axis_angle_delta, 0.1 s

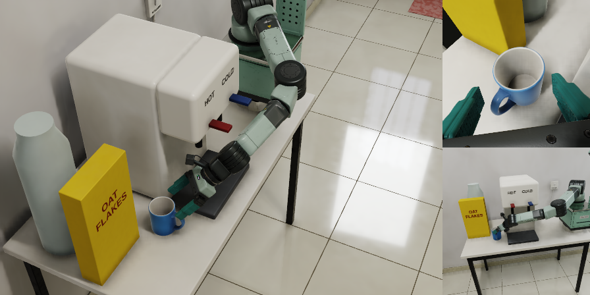R 693 50 105, 53 -59 -62, -74 -67 0, 94. Camera 1747 755 1492, -65 -34 -68, -45 89 -2

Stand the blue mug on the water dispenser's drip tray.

position: 1.4 -2.0 -1.2; rotation: 0.34 -0.66 0.67 0.2
